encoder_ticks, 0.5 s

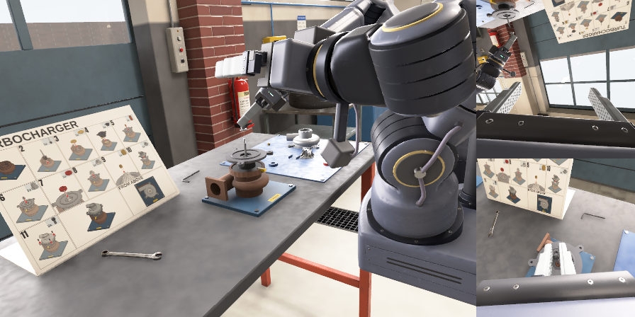R joints -4 40 52 109 85 -47 76, 479 98 208, 64 38 -67, 50 -86 0, 11. L joints 23 -40 -50 124 51 80 52, 213 386 351, 94 -34 -7, 35 90 27, 110. Torso joints 517. Base. Camera -55 775 394, 61 -73 -32, -78 -61 -10
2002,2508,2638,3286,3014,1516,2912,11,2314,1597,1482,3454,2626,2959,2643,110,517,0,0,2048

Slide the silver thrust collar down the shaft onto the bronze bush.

1998,2563,2589,3325,2882,1531,3025,8,2314,1597,1482,3454,2626,2959,2643,110,517,0,0,2048
